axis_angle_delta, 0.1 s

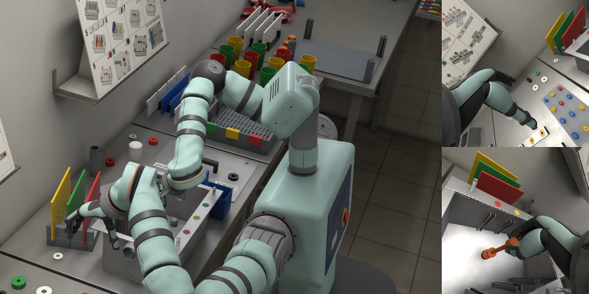R 380 29 142, 0 0 -100, 82 -57 0, 13, tips 13 27 104, 20 53 105, 5 54 105. L 381 340 280, 0 0 -100, -100 0 0, 81, tips 13 10 103, 18 -89 104, 3 -90 105. Base. Camera -190 1382 1256, 25 -81 -53, -93 -36 11

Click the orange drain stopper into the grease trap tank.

right position: 0.0 0.0 -0.3; rotation: -0.62 -0.79 -0.03 0.5; gripper: 0.0; thumb: 0.3 2.4 -1.1; index: -0.2 -1.4 -0.5; middle: 0.0 -1.3 -0.6
left position: 0.0 0.0 0.0; rotation: 1.00 0.01 0.06 0.1
base: 0.0 0.0 0.0
